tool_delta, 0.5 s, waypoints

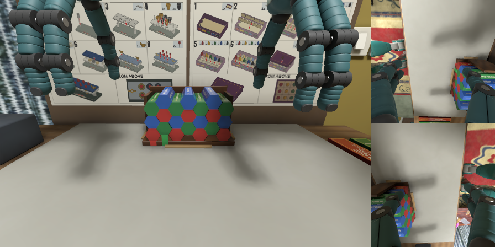R 126 30 225, 1 100 0, -1 0 -100, 119, tips 0 -69 146, 12 68 147, -12 68 147. L -124 15 226, 0 100 1, 2 -1 100, 120, tips 0 69 146, 12 -69 146, -12 -68 147. Base. Head 0 21. Camera 194, 0 35 94, 100 0 0

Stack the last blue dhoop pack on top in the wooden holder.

R500500500501500500499t500501500i500499500m500500500 L501499505501500500499t500498500i500501500m500501500 B500500500 E500499
